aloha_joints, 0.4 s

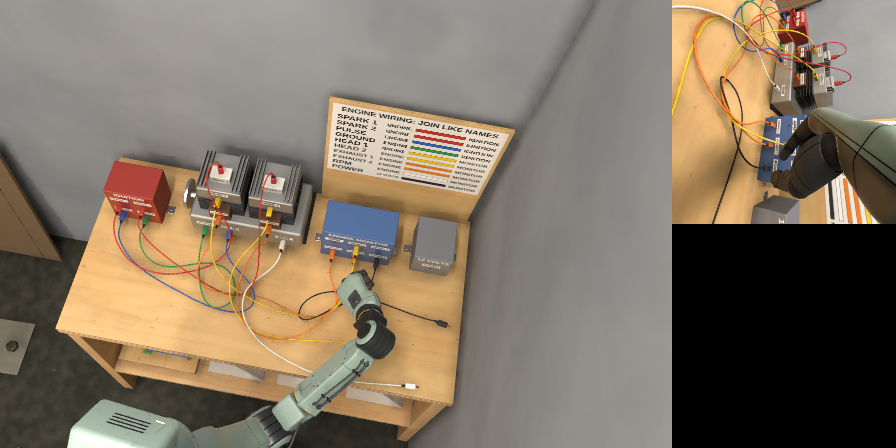R joints 36 23 102 43 -90 -97, 655 -236 139, 57 -28 -77, 46 89 2, 9, tips 19 37 149, 21 76 150, 8 52 89, -13 49 80. Torso joints 588. Base. Camera 36 -247 1746, 43 8 -90, 30 -95 6
[0.625, 0.395, 1.786, 0.753, -1.578, -1.701, 0.07, 0.019, 0.037, 0.149, 0.021, 0.076, 0.150, 0.008, 0.052, 0.089, -0.013, 0.049, 0.080, 0.588, 0.000, 0.000, 0.000]

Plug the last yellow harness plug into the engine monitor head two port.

[0.611, 0.216, 1.979, 0.441, -1.374, -1.358, 0.08, 0.020, 0.036, 0.148, 0.021, 0.076, 0.150, 0.007, 0.053, 0.089, -0.013, 0.049, 0.079, 0.588, 0.000, 0.000, 0.000]
